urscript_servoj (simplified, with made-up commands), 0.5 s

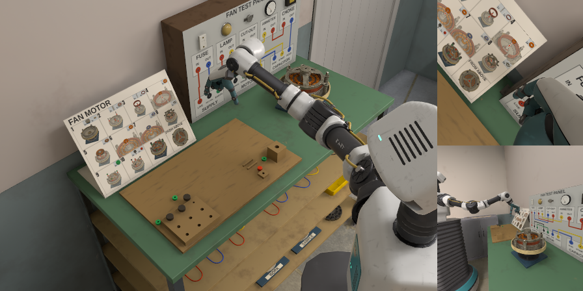R joints 38 66 60 56 -73 -8, 441 -728 213, -1 -3 -100, 93 -36 0, 72, tips 16 -12 123, 15 105 124, 7 44 74, -10 40 66, -22 39 60. Torso joints 344. Base. Camera 240 484 1098, 13 -73 -67, -99 -14 -4
servoj([0.6595, 1.1596, 1.0550, 0.9814, -1.2755, -0.1432])
rq_move(65)
set_thumb([0.016, -0.012, 0.123])
set_index([0.015, 0.105, 0.124])
set_middle([0.007, 0.044, 0.074])
set_ring([-0.010, 0.040, 0.066])
set_little([-0.022, 0.039, 0.060])
set_torso([0.344])
set_base([0.000, 0.000, 0.0000])

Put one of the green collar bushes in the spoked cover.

servoj([0.6578, 1.1587, 1.0593, 0.9818, -1.2736, -0.1366])
set_thumb([0.015, -0.012, 0.123])
set_little([-0.021, 0.039, 0.060])
set_base([0.000, 0.014, 0.0294])
